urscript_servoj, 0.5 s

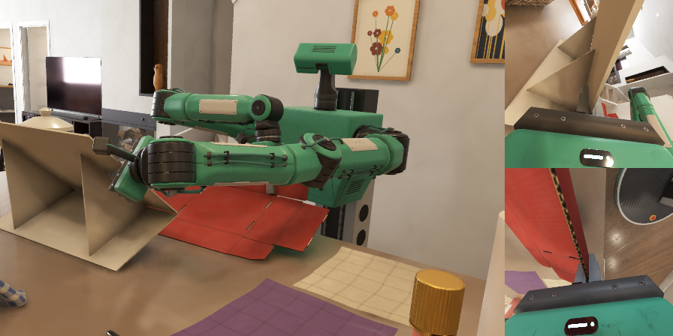R joints 102 10 -84 110 -84 80 -4, 428 119 1018, 9 25 -96, -96 -25 -15, 2. L joints 91 6 -62 11 137 -91 -31, 832 70 1100, -6 -96 -26, -61 -17 77, 3. Torso joints 550. Base. Camera 1220 814 1286, -70 -68 -20, -70 71 6
servoj([1.7865, 0.1741, -1.4724, 1.9253, -1.4651, 1.3917, -0.0675]) # right
rq_move(249) # right
servoj([1.5898, 0.1050, -1.0772, 0.1871, 2.3980, -1.5969, -0.5446]) # left
rq_move(248) # left
set_torso([0.550])
set_base([0.000, 0.000, 0.0000])

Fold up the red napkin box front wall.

servoj([1.7859, 0.1768, -1.4701, 1.9340, -1.4624, 1.3905, -0.0606]) # right
rq_move(255) # right
servoj([1.5906, 0.1052, -1.0787, 0.1882, 2.3969, -1.5965, -0.5387]) # left
rq_move(255) # left
set_base([0.000, 0.000, -0.0003])
